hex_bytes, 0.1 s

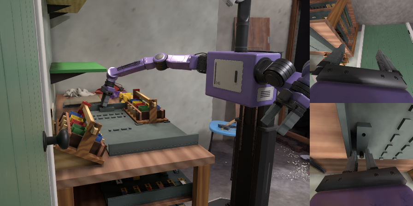R -337 407 1712, -28 94 -19, 57 1 -82, 26. L 387 260 819, -57 82 -3, 6 0 -100, 94. Base. Camera 470, 0 23 97, 100 -1 0

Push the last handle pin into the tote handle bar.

807804803800800800EDE800800800800800800000800800800
